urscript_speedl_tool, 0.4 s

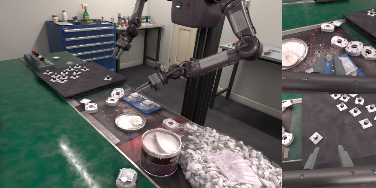R -152 405 1348, -52 74 -42, -63 0 77, 42. L 17 465 962, -86 48 -17, -19 0 98, 18. Base. Camera 557, 2 45 89, 100 -5 0

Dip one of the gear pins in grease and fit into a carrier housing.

speedl(in_tool([0.000, 0.001, 0.000, 0.00, 0.00, 0.00]), a=5) # right
rq_move(158) # right
speedl(in_tool([-0.032, 0.153, -0.039, 0.00, 0.17, 0.00]), a=5) # left
rq_move(228) # left
set_base([0.000, 0.000, 0.000])
